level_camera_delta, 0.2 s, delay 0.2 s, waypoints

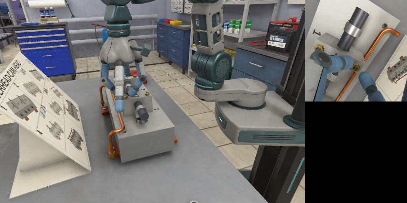R -88 233 508, 0 100 -1, -100 0 -4, 20, tips 0 -19 157, 124 0 138, 0 20 157, -124 0 138. Base. Camera 413, -1 47 88, 100 3 0

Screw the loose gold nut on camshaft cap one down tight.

R500500500500388500501t500499500i500500499m500500500r501500500 B500500500
